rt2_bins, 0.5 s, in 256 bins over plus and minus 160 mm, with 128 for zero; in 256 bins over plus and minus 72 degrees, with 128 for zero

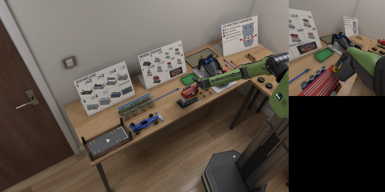R 303 -523 146, 25 -27 -93, -73 -68 0, 7, tips 11 33 124, 16 64 125, 7 45 62, -10 43 56. Base. Camera 924 547 1447, -12 -63 -77, -98 20 0

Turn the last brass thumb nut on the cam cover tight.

0 128 128 128 128 128 125 255 128 125 130 127 131 130 128 128 128 128 128 128 128 128 128
